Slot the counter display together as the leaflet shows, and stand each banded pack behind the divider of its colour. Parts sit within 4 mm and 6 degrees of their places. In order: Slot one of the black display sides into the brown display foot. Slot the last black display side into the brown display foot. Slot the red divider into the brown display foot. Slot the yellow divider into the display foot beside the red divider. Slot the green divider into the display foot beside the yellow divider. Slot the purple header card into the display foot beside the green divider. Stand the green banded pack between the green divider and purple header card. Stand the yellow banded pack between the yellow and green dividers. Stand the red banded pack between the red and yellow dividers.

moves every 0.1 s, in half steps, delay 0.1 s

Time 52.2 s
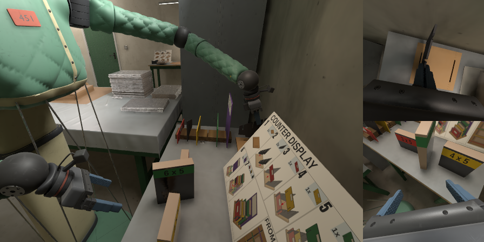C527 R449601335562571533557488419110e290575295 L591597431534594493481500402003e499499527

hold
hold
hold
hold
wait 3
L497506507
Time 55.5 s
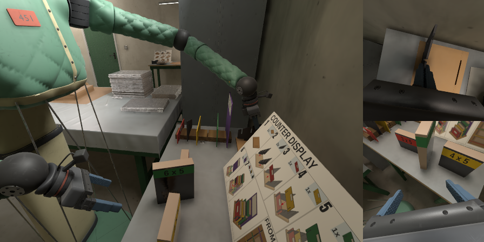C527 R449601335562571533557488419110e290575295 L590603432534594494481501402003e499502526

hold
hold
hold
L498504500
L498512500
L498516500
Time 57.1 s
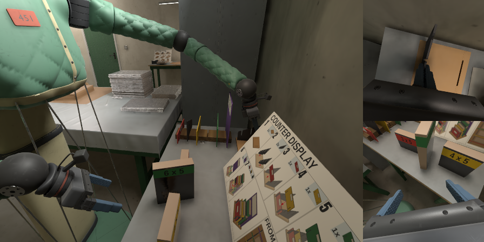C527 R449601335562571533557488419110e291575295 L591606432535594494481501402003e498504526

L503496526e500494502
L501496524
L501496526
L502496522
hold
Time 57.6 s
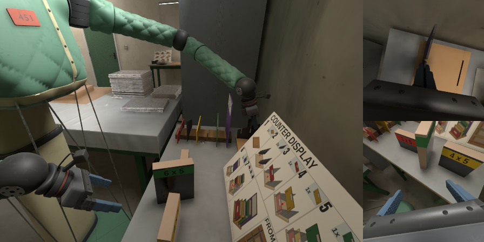C527 R449601335562571533557488419110e290574295 L592605438534594493481500402003e496502529

L498496502502500500521
hold
hold
L498496498500500500500
hold
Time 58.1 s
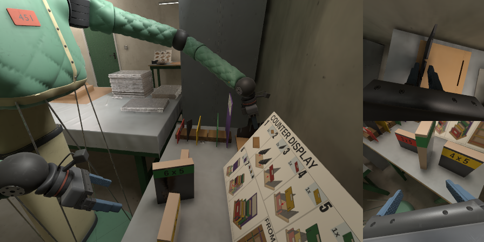C527 R449601335562571533557488419110e290574295 L592605440534594494481501402024e496502529

hold
L498474498
L498450498
L496430499
L490424500500504500510
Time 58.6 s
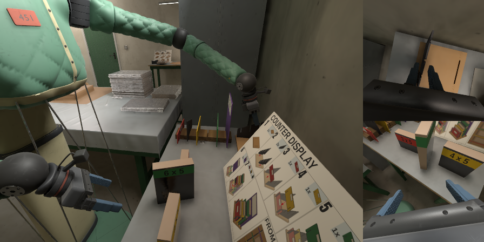C527 R449601335562571533557488419110e290574296 L592599439534594494481500402024e496500531

L482412504500514500500e493458526
L473406506500524500500e487452535
L463412509500530500500e478458543
L455422509498534500500e474466544
L451430510498536500500
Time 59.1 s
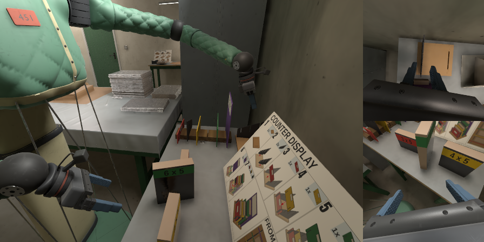C527 R449601335562571533557488419110e290574295 L586576441533594487463500407034e492489541

L446436513500538500500
L440442514500538500500
L434448515498536500500
L428456517498536500500
L422468520498538500500e456482546
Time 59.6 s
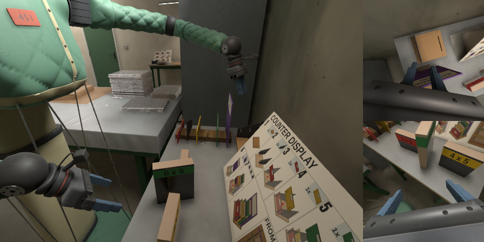C527 R449601335562571533557488419110e291574295 L570561445527593476434500425034e482481555

L420482520498538500500
L418494521498536500500
L418508519500536500500
L420518518500536500500
L422528518498536500500
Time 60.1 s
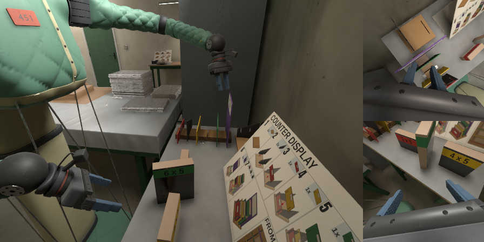C527 R449601335562571533557488419110e291574295 L549560451518593467412500452034e468479567

L426534517498536500500e468504523
L426540517500538500500e471504520
L427542515500538500500e475504517
L431546512498536500500
L431550512498536500500
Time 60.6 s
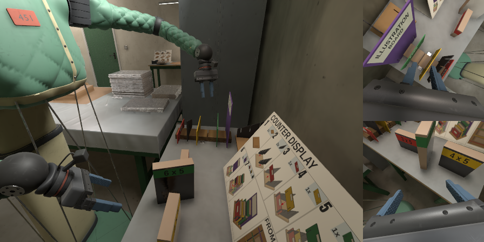C527 R449601335562571533557488419110e291574295 L530571456506592462401500485034e459480574

L433554511500536500500
L435556509500536500500
L438562504500530500500
L441564500500522500500
L458552496500512500500
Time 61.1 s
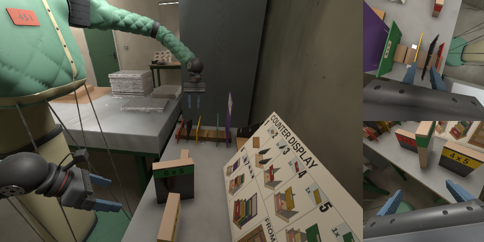C527 R449601335562571533557488419110e291574295 L513587458494592462401500515034e454484576

L476536493500506500500
L491518494
hold
L498496498
hold
L497500496
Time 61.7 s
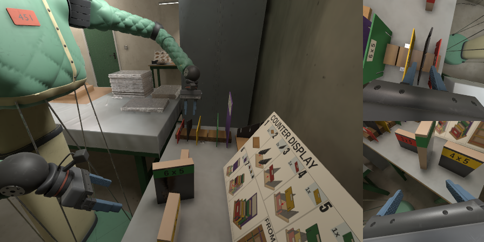C527 R449601335562571533557488419110e291574295 L508594458492592462402500519034e455487575

L496510493e514502491
L496522489
L497528484
L494532483
L495530485
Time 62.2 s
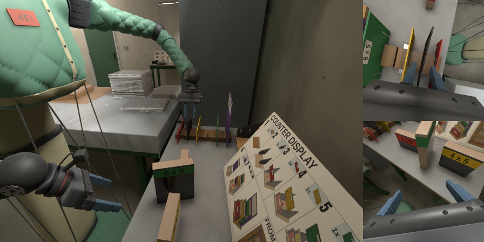C527 R449601335562571533557488419110e291575295 L508599456492592462402500519034e458489573

L495522487
L494512493
hold
hold
L500496498500500498466
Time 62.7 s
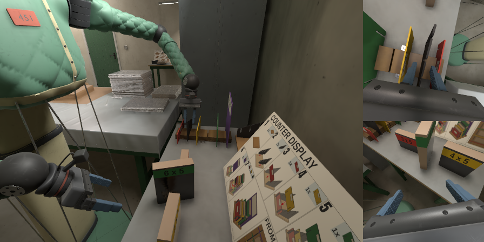C527 R449601335562571533557488419110e291575295 L507604453492592462402500519034e460492571

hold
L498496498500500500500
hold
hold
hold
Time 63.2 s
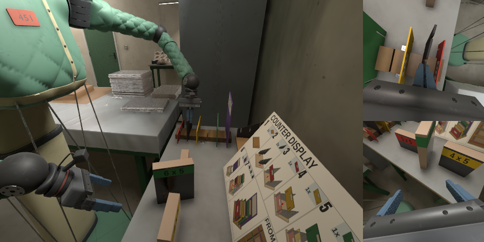C527 R449601335562571533557488419110e291575295 L508604453492592462402500519003e460492571

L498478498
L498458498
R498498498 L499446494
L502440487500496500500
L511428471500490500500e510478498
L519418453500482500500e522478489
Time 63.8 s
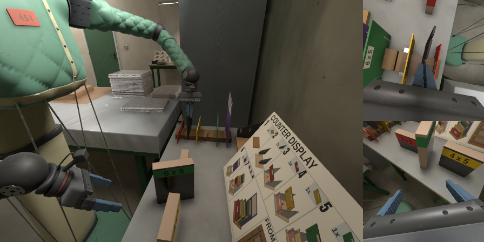C527 R449601335562571533557488419110e291575295 L508594452493592462402500518004e458489573

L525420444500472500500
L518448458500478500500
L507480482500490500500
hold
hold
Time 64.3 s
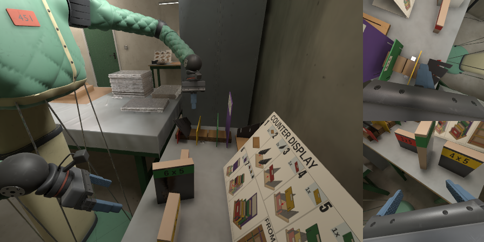C527 R449601335562571533557488419110e291575295 L513579442499592461400500501000e462485571

hold
L482502512501502494500
L469508527499506486538
L457514539497508476500
L455514542496510468500
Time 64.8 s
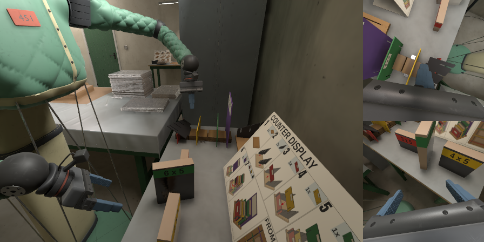C527 R449601335562571533557488419110e291575295 L510580446503592461400505503000e458485574

L454516544497512464500
L455518542497514464500
L458526537497514464500
L462532532497512466500
L469534520497508476500
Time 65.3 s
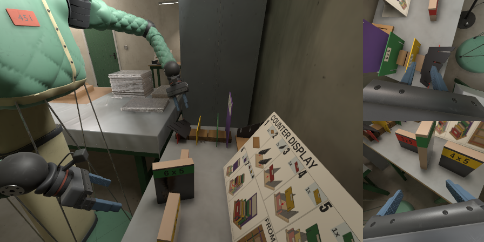C527 R449601335562571533557488419110e291575295 L499586457527586456408536513038e439484584

L482528510497504486500
L492518502499502494500
hold
L498498498
hold
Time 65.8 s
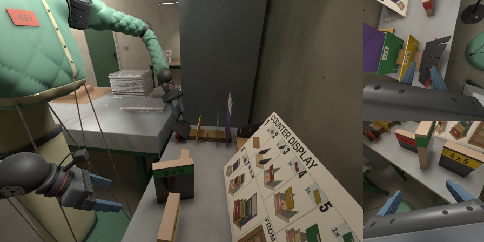C527 R449601335562571533557488419110e291575295 L495593460535581453414547517038e434485586

hold
hold
L497500496500500498540
L499504494499500496540
L501508494501500496540
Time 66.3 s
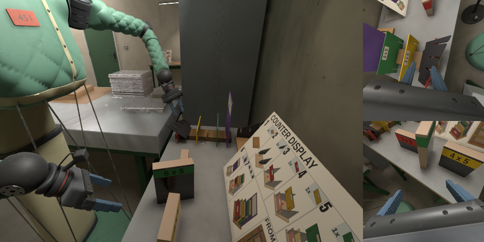C527 R449601335562571533557488419110e291575295 L494593460536581453414548516038e434485586

L501508494501500496540
L501506494499500496539
L499504494499500496500
L497502495
L497498496500500498500
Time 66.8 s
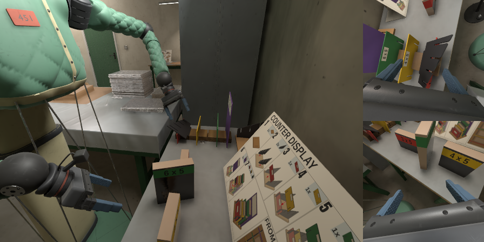C527 R449601335562571533557488419110e291575295 L495595459539579453415551516102e435487585

hold
hold
L503506493
L506516489
L509520486
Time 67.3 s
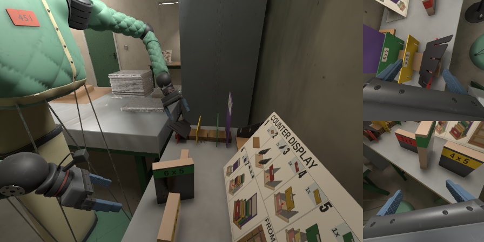C527 R449601335562571533557488419110e291575295 L496596458539579453416552516102e436488585

L509520486e526514487
L507518486e526512487
L505514487
L502508491
hold
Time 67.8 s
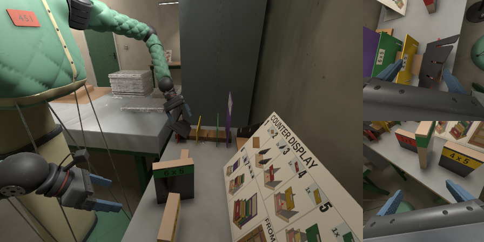C527 R449601335562571533557488419110e291575295 L498602455539579453416551516102e442492581

hold
L498496498500500500460
L498496498500500500460
L498496498500500500460
hold
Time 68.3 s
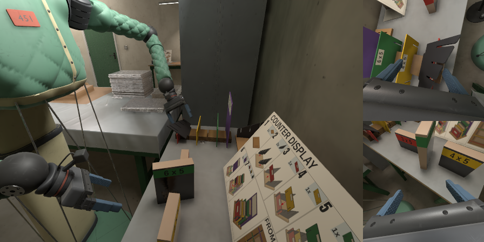C527 R449601335562571533557488419110e291575295 L499602455539579453416551516101e442492581

L498498498500500500460
L498498498500500500460
L498498498500500500460
L498496498500500498461
hold
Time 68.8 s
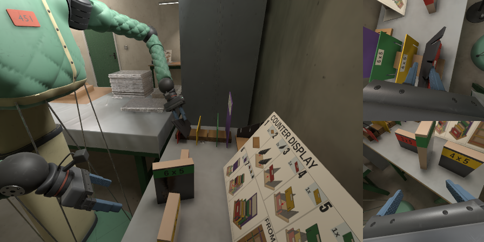C527 R449601335562571533557488419110e291575295 L499602455539579452416551516021e442492581

hold
hold
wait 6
L494480499
L492460500
L494448493
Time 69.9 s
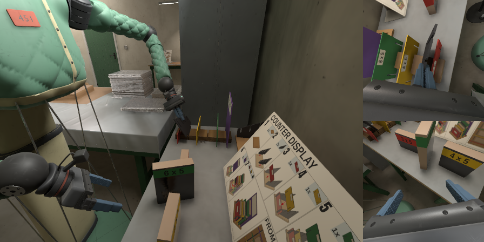C527 R449601335562571533557488419110e291575295 L498600455539579452416552516003e441492582

L500442482500498502500
L519436463499490504500
L537430441495480507500
L545436432493472507500e562514465
L547442429494466509500
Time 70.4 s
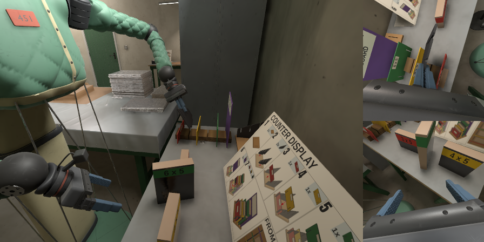C527 R449601335562571533557488419110e291575295 L503584446541579455413549506003e444490581

L547448431492464510500
L546454434492464510500
L550458433492464510500
L552462432492464512500e578524433
L558468433492464512500e578520431
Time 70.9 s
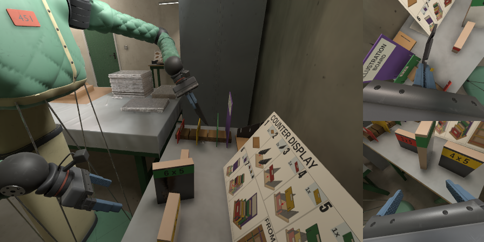C527 R449601335562571533557488419110e291575295 L517572428546581464412539474003e463496568

L565474436492464510500e573522428
L571484445492464510500e564522432
L576490452492464510500
L580496459492464510500
L583500467492464510500
